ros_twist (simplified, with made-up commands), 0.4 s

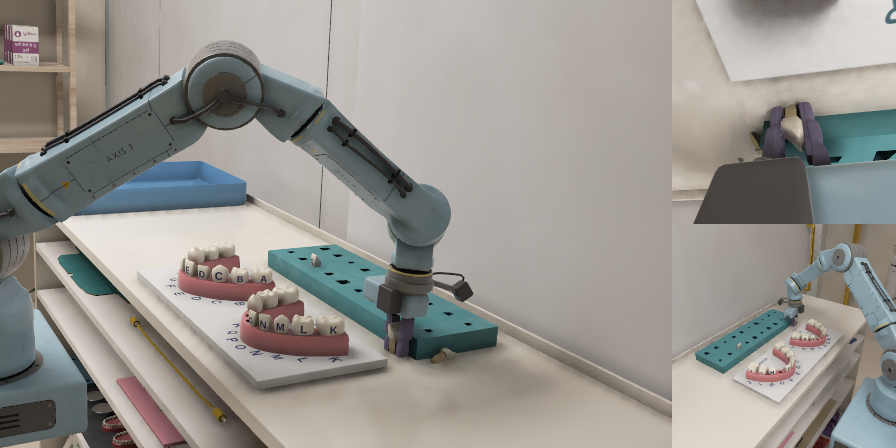R 597 -250 14, -6 1 -100, -10 100 2, 16. Base. Camera -87 -1200 471, 50 84 -23, 87 -50 6

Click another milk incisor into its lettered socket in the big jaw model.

twist: {linear: {x: 0.000, y: 0.000, z: 0.074}, angular: {x: 0.00, y: 0.00, z: 0.00}}
gripper: {position: 0.000}
cmd_vel: {linear: {x: 0.000, y: 0.000}, angular: {z: 0.000}}
